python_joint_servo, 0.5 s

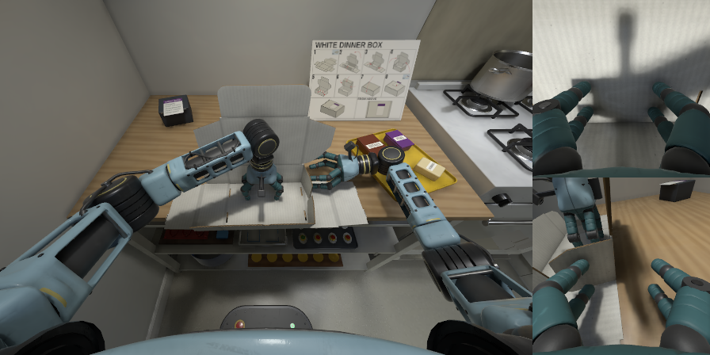R joints 29 31 -19 68 107 -83 10, 530 -156 884, 7 95 -30, 99 -11 -11, 75, tips 18 -47 131, 19 44 131, -19 44 131, -19 -45 131. L joints 61 13 -70 84 60 -99 -26, 469 10 857, 0 0 -100, 0 100 0, 74, tips 19 46 131, 19 -45 131, -19 -46 131, -19 45 131. Torso joints 679. Base. Head 0 52. Camera 125 -3 1373, 62 0 -79, 0 -100 0
right.servo_j([0.510, 0.534, -0.330, 1.183, 1.873, -1.443, 0.170])
right.gripper.move(0.075)
right.move_thumb(0.018, -0.047, 0.131)
right.move_index(0.019, 0.044, 0.131)
right.move_middle(-0.019, 0.044, 0.131)
right.move_ring(-0.019, -0.045, 0.131)
left.servo_j([1.067, 0.227, -1.218, 1.469, 1.055, -1.723, -0.460])
left.gripper.move(0.074)
left.move_thumb(0.019, 0.046, 0.131)
left.move_index(0.019, -0.045, 0.131)
left.move_middle(-0.019, -0.046, 0.131)
left.move_ring(-0.019, 0.045, 0.131)
torso.move(0.679)
base.move(0.000, 0.000, 0.000)
head.move(-0.002, 0.908)

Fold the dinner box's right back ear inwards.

right.servo_j([0.497, 0.445, -0.356, 1.217, 1.852, -1.405, 0.081])
right.gripper.move(0.032)
right.move_thumb(0.018, -0.027, 0.129)
right.move_index(0.019, 0.019, 0.128)
right.move_middle(-0.019, 0.018, 0.128)
right.move_ring(-0.019, -0.019, 0.128)
left.servo_j([1.052, 0.231, -1.227, 1.455, 1.044, -1.699, -0.468])
left.gripper.move(0.072)
left.move_thumb(0.019, 0.045, 0.131)
left.move_index(0.019, -0.044, 0.132)
left.move_middle(-0.019, -0.046, 0.132)
left.move_ring(-0.019, 0.047, 0.132)
